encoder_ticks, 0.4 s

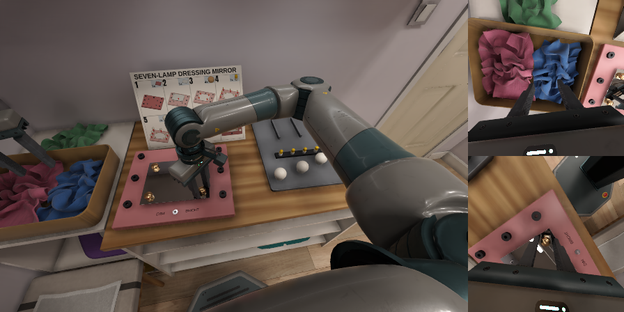R joints 81 21 -88 122 -98 94 65, 447 -22 56, 0 0 -100, -59 81 0, 38. L joints 83 57 -71 96 87 -103 44, 611 413 155, 0 0 -100, 12 -99 0, 60. Torso joints 647. Base. Head -19 49. Camera 129 -24 569, 62 -21 -76, -33 -95 0
2969,2282,1051,3441,936,3117,2788,38,2988,2701,1245,3138,3038,871,2550,60,647,0,0,2048,1832,2606

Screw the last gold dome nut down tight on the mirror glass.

2985,2282,1066,3444,960,3126,2793,38,2988,2701,1245,3138,3038,871,2550,60,647,0,0,2048,1833,2606
